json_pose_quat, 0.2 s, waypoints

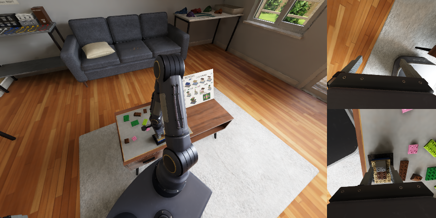R 299 -307 507, 0 0 -100, 94 -35 0, 45. L 421 437 597, 0 0 -100, 0 -100 0, 110. Base. Head -49 50. Camera 23 -57 1244, 42 -48 -77, -75 -66 0
{"right": {"position": [0.299, -0.307, 0.507], "rotation": [0.000, -0.821, -0.571, 0.000], "gripper": 0.045}, "left": {"position": [0.421, 0.437, 0.597], "rotation": [0.001, 1.000, 0.000, -0.001], "gripper": 0.110}, "base": [0.000, 0.000, 0.000], "head": [-0.847, 0.878]}

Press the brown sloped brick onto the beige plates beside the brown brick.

{"right": {"position": [0.325, -0.337, 0.537], "rotation": [0.001, -0.823, -0.567, 0.002]}, "left": {"rotation": [0.000, 1.000, 0.000, 0.000]}, "base": [0.000, 0.001, 0.000]}
